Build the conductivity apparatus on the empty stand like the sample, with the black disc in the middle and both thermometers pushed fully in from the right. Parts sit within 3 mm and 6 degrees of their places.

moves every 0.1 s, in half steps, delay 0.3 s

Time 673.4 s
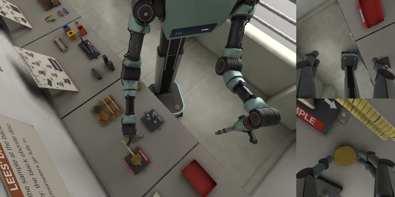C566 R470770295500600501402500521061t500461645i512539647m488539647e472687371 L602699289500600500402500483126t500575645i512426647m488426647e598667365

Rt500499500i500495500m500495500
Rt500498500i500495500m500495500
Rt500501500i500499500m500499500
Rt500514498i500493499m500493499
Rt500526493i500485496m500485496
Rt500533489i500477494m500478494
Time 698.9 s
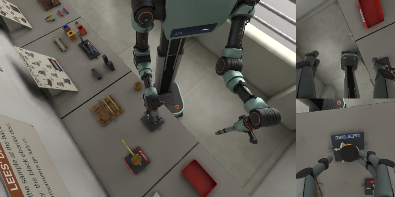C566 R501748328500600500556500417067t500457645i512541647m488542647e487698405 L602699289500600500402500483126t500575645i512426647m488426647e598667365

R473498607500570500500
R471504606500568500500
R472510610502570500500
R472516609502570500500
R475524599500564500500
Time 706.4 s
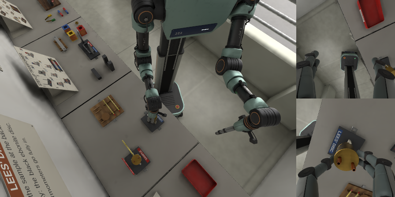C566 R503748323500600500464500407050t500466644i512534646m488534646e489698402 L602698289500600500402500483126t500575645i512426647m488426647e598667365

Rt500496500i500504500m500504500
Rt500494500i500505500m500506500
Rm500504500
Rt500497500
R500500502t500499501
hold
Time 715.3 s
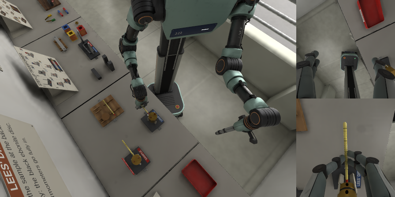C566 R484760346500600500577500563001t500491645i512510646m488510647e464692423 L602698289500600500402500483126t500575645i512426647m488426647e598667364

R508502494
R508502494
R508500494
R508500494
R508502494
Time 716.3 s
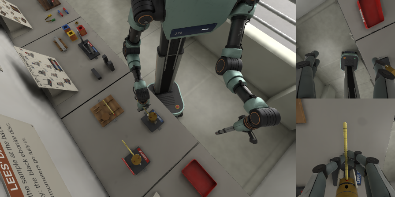C566 R487760342500600500577500564001t500491645i512510646m488510647e470695420 L602698289500600500402500483126t500575645i512426647m488426647e598667364

R508500494
R508500494
R508500494t500512495m500488495
R508502494
R508502494
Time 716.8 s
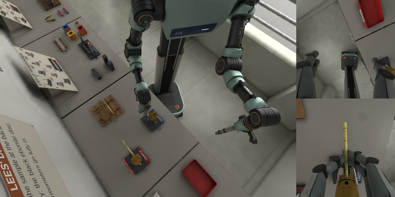C566 R489760339500600500577500564001t500491645i512510646m488510647e473696417 L602698289500600500402500483126t500575645i512426647m488426647e598667364

R507502496
R505500497
R502500499
hold
hold
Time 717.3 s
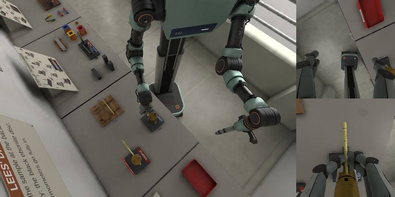C566 R491760337500600500577500564001t500491646i512510646m488509647e475696416 L602699289500600500402500483126t500575645i512426647m488426647e598667365

Rt500507497i500495498m500494497
Rt500499500i500499500m500499500
Rt500498500i500502500m500501500
Rt500497500i500503500m500503500
Rt500497500i500504500m500504500
Rt500494500i500506500m500506500
Ri500503500m500504500
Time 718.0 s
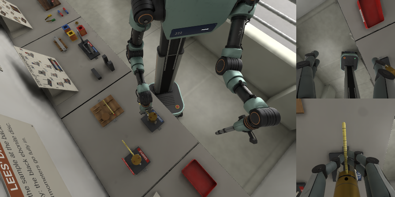C566 R491760337500600500577500564005t500489646i512511647m488510647e475696415 L602698289500600500402500483126t500575645i512426647m488426647e598667365

hold
Rt500499499
hold
hold
hold
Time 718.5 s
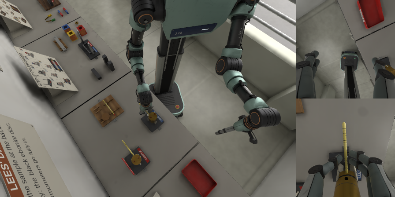C566 R491760337500600500577500564016t500483646i512516646m488516647e475696415 L602698289500600500402500483126t500575645i512426647m488426647e598667364

R500488502
R498474501t500499500i500502500m500501499
R479468503500500498500
R453470507501500496500m500501500
R423478513503500495500
R401488518503500495500
R393494520
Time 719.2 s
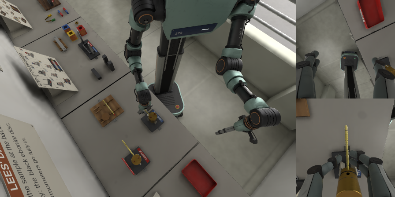C566 R488754337500600500577500564018t500482645i512517646m488517646e472696415 L602699289500600500402500483126t500575645i512426647m488426647e598667365

R392498522501500496500
R396502523503500497500
R394502522503500497500
R394504522
R396506523500500498500
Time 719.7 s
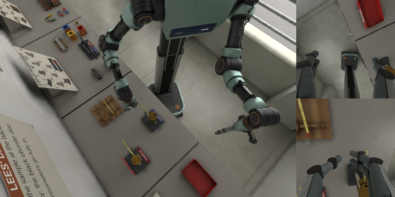C566 R460752343504600502577495564019t500482645i512518647m488517647e432673414 L601698289500600500402500483126t500575645i512426647m488426647e598667364

R397510525502502499500
R399510525
R401510526
R410510526
R433512521
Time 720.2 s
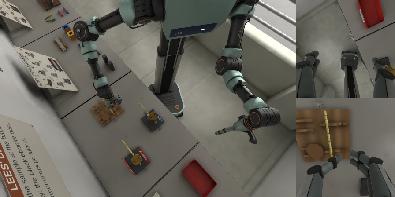C566 R435753348506600504577493563019t500482645i512518647m488517647e417650409 L602698289500600500402500483126t500575645i512426647m488426647e598667364

R455512516
R481510510
R495508505501500502500
R501506502
hold
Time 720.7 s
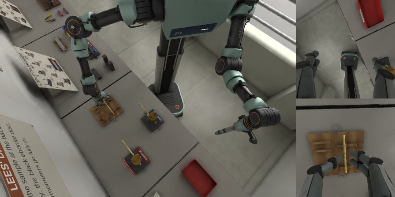C566 R417756353506600504577492563019t500482645i512518647m488517647e414640405 L602698289500600500402500483126t500575645i512426647m488426647e598667364

hold
hold
R512508495498500501500
R520518484495500505500
R528534476492500508500
R530544476492500508500
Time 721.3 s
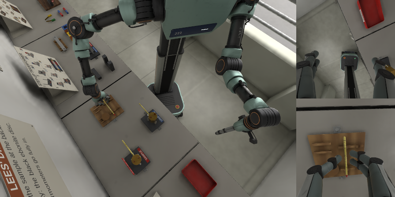C566 R417758353505600504577493563019t500482645i512518647m488517647e415643407 L602698289500600500402500483126t500575645i512426647m488426647e598667364

R522542485495500505500
R510532494
R502520500
R501512502
hold
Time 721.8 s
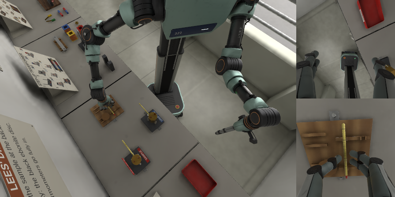C566 R422766348500600500577500564019t500482645i512518647m488517647e422660412 L602698289500600500402500483126t500575645i512426647m488426647e598667364

hold
Rt500504500i500496500m500495500
Ri500495500
Rt500504500i500495500m500495500
Rt500504500i500495500m500494500
Rt500504500i500495500m500495500
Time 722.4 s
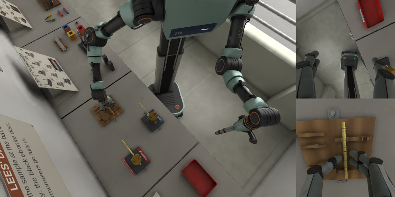C566 R422768348500600500577500564017t500482645i512517647m488516647e425663412 L602698289500600500402500483126t500575645i512426647m488426647e598667364

Rt500504500i500495500m500494500
Rt500499500i500495500m500497500
Rt500501500i500499500m500498499
Rt500506497i500496498m500495497
Rt500512495i500494497m500492496
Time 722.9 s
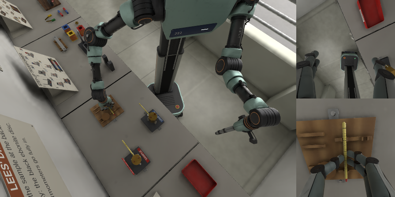C566 R422768348500600500577500564004t500488646i512510647m488509647e425663412 L602698289500600500402500483126t500575645i512426647m488426647e598667364

Rt500514494i500491496m500490496
Rm500490496
hold
Ri500491496
hold
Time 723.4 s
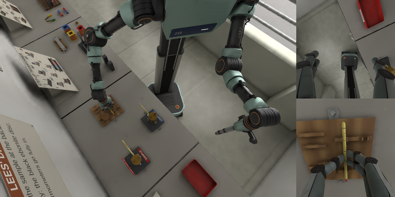C566 R422768348500600500577500564002t500489645i512509647m488508647e425663412 L602698289500600500402500483126t500575645i512426647m488426647e598667364

R502498500
R501486502
R505470503
R528456505
R556450507
R584454510
R599464509
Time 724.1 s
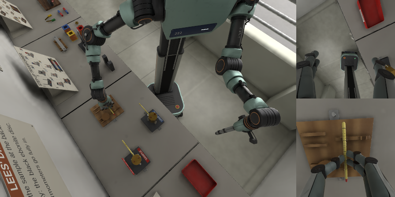C566 R423765348500600500577500564002t500490645i512508647m488508647e422659412 L602698289500600500402500483126t500575645i512426647m488426647e598667364

R607472509
R607478507
R610484505
R611490502
R611496500
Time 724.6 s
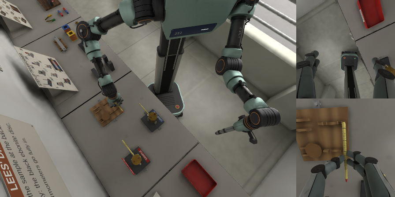C566 R443754349500600499577500564002t500490645i512508647m488508647e420655413 L602699289500600500402500483126t500575645i512426647m488426647e598667364

R606502494
R587508490
R565512487
R540512489
R523510491
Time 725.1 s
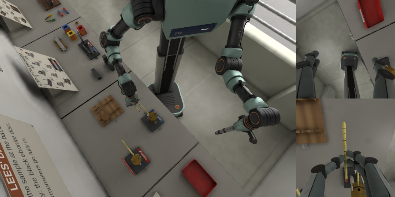C566 R471752348500600500577500563002t500490645i512508647m488508647e443681422 L602698289500600500402500483126t500575645i512426647m488426647e598667364

R510508494
R505506497
R502504500
hold
hold
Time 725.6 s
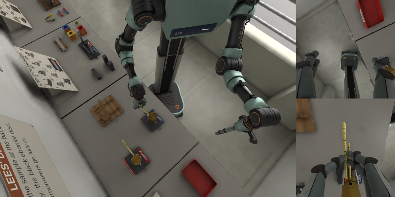C566 R481754345500600500577500563002t500490645i512508647m488508647e459690421 L602698289500600500402500483126t500575645i512426647m488426647e598667364

hold
R503502503
R507502506
R511500507500498502500
R511500505
R512502503
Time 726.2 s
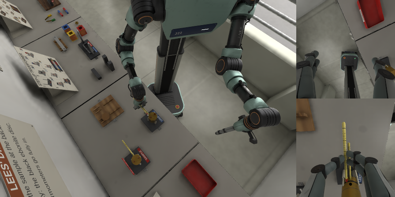C566 R482755345500600500577500563002t500490645i512508647m488508647e459691421 L602698289500600500402500483126t500575645i512426647m488426647e598667364

R512502503
R510500500
R509500496
R510500494
R508502494
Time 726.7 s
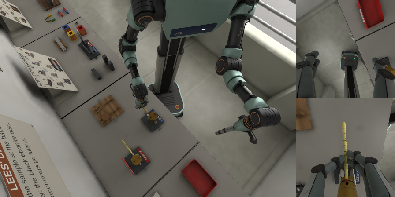C566 R484755345499600500577501564002t500490645i512508647m488508647e464692422 L602698289500600500402500483126t500575645i512426647m488426647e598667364

R508502494
R508502494
R508500494
R507500496
R507502496
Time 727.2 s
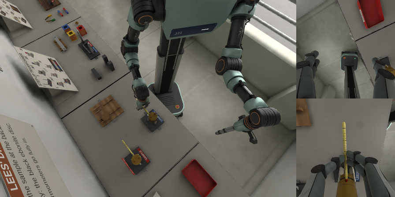C566 R487755343499600500577501564002t500490645i512508647m488508647e467693421 L602698289500600500402500483126t500575645i512426647m488426647e598667364

R508502494
R510500494
R510500494
R508502494
R508502494
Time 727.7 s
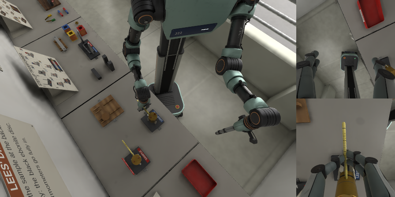C566 R488755341499600500577501564002t500490645i512508647m488508647e470695419 L602698289500600500402500483126t500575645i512426647m488426647e598667364

R508502494
R508500494
R507500496
R507500496
R505502497
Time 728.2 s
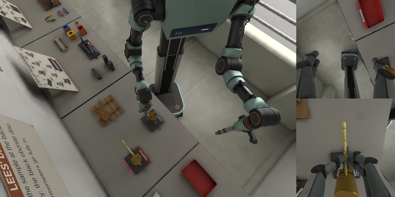C566 R490755339499600500577501564002t500490645i512509647m488508647e473696417 L602698289500600500402500483126t500575645i512426647m488426647e598667364

R504502499
hold
hold
hold
Rt500506498i500495498m500495498
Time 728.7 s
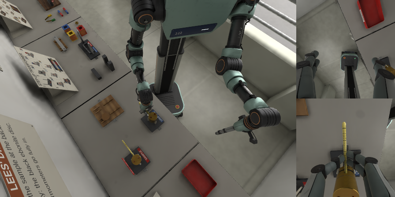C566 R492755337499600500577501564002t500490645i512509647m488508647e475696416 L602698289500600500402500483126t500575645i512426647m488426647e598667365

Rt500499500i500499500m500499500
Rt500499500i500502500m500502500
Rt500498500i500503500m500503500
Rt500497500i500504500m500504500
Rt500495500i500505500m500506500
Rt500497500
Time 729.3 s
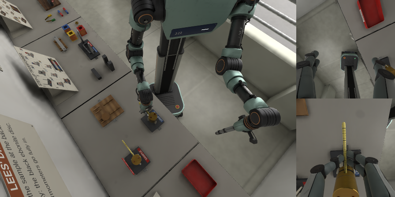C566 R492755337499600500577501564006t500487645i512511647m488510647e475696416 L602698289500600500402500483126t500575645i512426647m488426647e598667364

Ri500503500
hold
hold
hold
hold
R500488502
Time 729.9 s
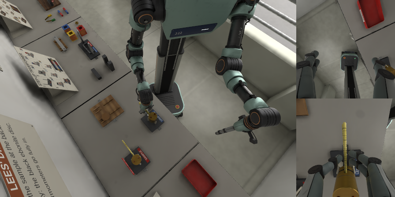C566 R492755337499600500577501564015t500483646i512516647m488516647e475696416 L602698289500600500402500483126t500575645i512426647m488426647e598667364

R501472504t500496500i500504500m500504500
R500456516500508500500t500488500i500512500m500512500
R500448535500518498500t500483500i500517500m500517500
R499440555500528498500
R500438568500536500500
R500444568500536500500
R501458556502530500500
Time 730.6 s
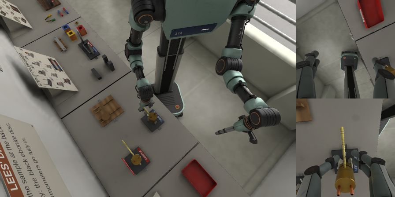C566 R492746340500600500580500560035t500473646i512525647m488525647e472695418 L602699289500600500402500483126t500575645i512426647m488426647e598667364

R501472537502520499500
R501486521502512499500
R500496510
hold
hold
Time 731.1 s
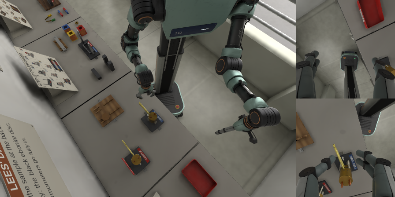C566 R492733355500600500593500535050t500466646i512533647m488533647e466691429 L602698290500600500402500483126t500575645i512426647m488426647e598667364

hold
hold
hold
hold
R501500502
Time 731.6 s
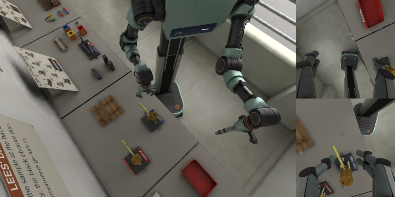C566 R492732356501600500594499533050t500466646i512533647m488533647e465691429 L602698289500600500402500483126t500575645i512426647m488426647e598667364

hold
hold
hold
hold
hold
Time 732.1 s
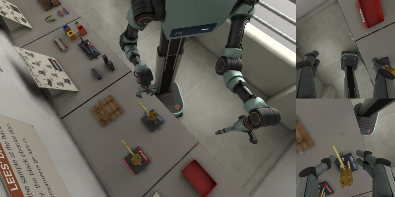C566 R492732356501600500594499533050t500466646i512533647m488533647e465691429 L602699289500600500402500483126t500575645i512426647m488426647e598667364

done
